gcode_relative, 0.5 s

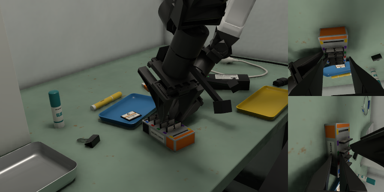R 422 41 30, 15 81 -57, 30 51 81, 18. L 402 85 69, 47 -14 -87, 29 96 0, 57. Camera 95 570 354, 57 -72 -39, -79 -61 -5

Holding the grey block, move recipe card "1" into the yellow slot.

T1 G91 G1 X0.0 Y0.0 Z0.0 A0.0 B0.0 C0.0 S17.6
T2 G91 G1 X0.6 Y-1.1 Z-1.8 A-0.4 B-0.7 C-0.3 S56.5
